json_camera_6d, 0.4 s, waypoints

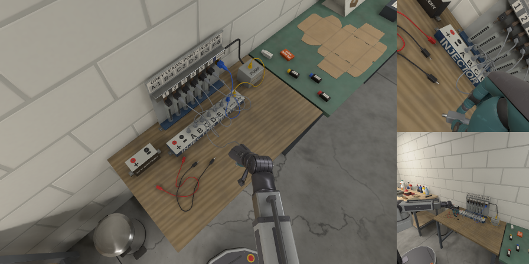R 178 129 1048, 25 35 90, -67 -61 43, 0, tips 16 38 120, 17 62 122, 7 32 70, -8 28 64, -17 31 57. Base. Camera 1949, -2 -43 -90
{"arm": {"position": [0.178, 0.129, 1.048], "rotation": [-0.698, 0.711, -0.082, -0.670, -0.608, 0.426], "gripper": 0.000, "thumb": [0.016, 0.038, 0.120], "index": [0.017, 0.062, 0.122], "middle": [0.007, 0.032, 0.070], "ring": [-0.008, 0.028, 0.064], "little": [-0.017, 0.031, 0.057]}, "base": [0.000, 0.000, 0.000]}

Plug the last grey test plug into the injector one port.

{"arm": {"position": [0.133, 0.085, 1.037], "rotation": [-0.958, 0.284, -0.026, -0.263, -0.843, 0.469], "gripper": 0.000, "thumb": [0.019, 0.053, 0.114], "index": [0.019, 0.045, 0.117], "middle": [0.007, 0.032, 0.071], "ring": [-0.008, 0.029, 0.063], "little": [-0.017, 0.031, 0.058]}, "base": [0.000, 0.000, 0.000]}
